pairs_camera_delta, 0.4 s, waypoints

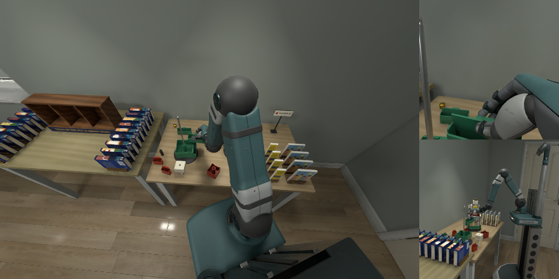R -78 -33 865, -56 22 80, 27 -86 43, 5, tips 15 35 124, 22 55 126, 4 55 125. Base. Head -19 50. Camera 873, 0 -64 -77

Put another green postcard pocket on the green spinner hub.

position x=-50 y=+93 z=-13 rotation rx=-0.7 ry=-5.2 rz=-7.9 grip=-5 thumb thumb_x=+3 thumb_y=+14 thumb_z=-5 index index_x=-1 index_y=-10 index_z=-3 middle middle_x=+0 middle_y=-4 middle_z=-1 | base forward=+0 left=+0 turn_left=+0.0 | head pan=-0.1 tilt=+0.0
